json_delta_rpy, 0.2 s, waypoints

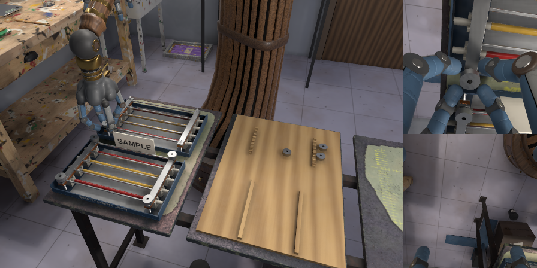R 462 -353 236, 0 0 -100, 0 100 0, 195, tips 0 -110 179, 109 0 179, 0 109 179, -109 0 179. L 777 175 68, 0 1 -100, -100 6 0, 37, tips 0 28 179, 28 0 179, 0 -28 179, -28 0 179. Camera 1049 1027 730, -48 -59 -65, -77 63 -1

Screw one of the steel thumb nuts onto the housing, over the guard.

{"right": {"position": {"x": -0.2, "y": -0.2, "z": 0.7}, "rotation": {"roll": -0.1, "pitch": 0.0, "yaw": 0.0}}, "left": {"position": {"x": 0.0, "y": -0.2, "z": 0.6}, "rotation": {"roll": -0.3, "pitch": -0.1, "yaw": 44.0}, "thumb": {"thumb_x": 0.0, "thumb_y": -0.1, "thumb_z": 0.0}, "index": {"index_x": 0.2, "index_y": -0.1, "index_z": 0.5}, "middle": {"middle_x": -0.1, "middle_y": 0.2, "middle_z": 0.0}, "ring": {"ring_x": 0.7, "ring_y": -0.2, "ring_z": 0.0}}}
